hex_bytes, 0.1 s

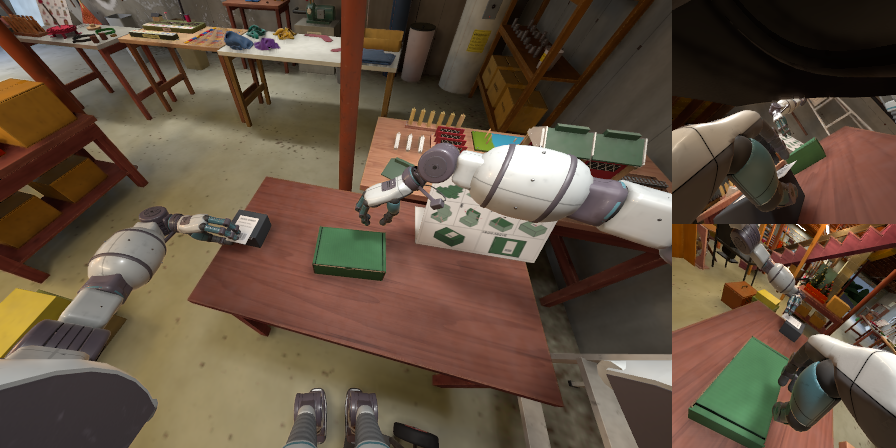R 124 564 426, -1 100 1, -99 -1 14, 27, tips 22 34 153, 30 82 154, 6 82 155. L -369 664 422, 79 62 -5, -61 79 4, 42, tips 21 -26 153, 30 -88 155, 6 -89 154. Base. Head 0 54. Camera 745, 0 81 59, 100 0 0

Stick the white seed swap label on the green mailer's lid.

800800800800800800C31800800800800800800800800800800800800800800800B808017F07FE800819800800810800800800800800800
